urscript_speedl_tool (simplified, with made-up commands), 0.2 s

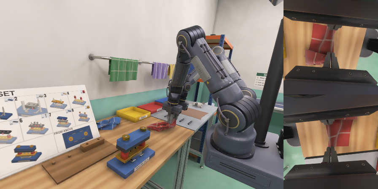R 263 338 949, -13 99 -3, -80 -9 59, 2. L 208 339 875, -1 99 14, 81 9 -59, 2. Base. Camera 406, 2 20 98, 100 -9 0

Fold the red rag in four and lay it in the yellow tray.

right: speedl(in_tool([-0.024, -0.066, 0.061, 0.09, 0.01, 0.01]), a=5)
right: rq_move(252)
left: speedl(in_tool([0.015, 0.058, 0.061, -0.12, -0.02, -0.01]), a=5)
left: rq_move(254)
set_base([0.000, 0.000, 0.00])
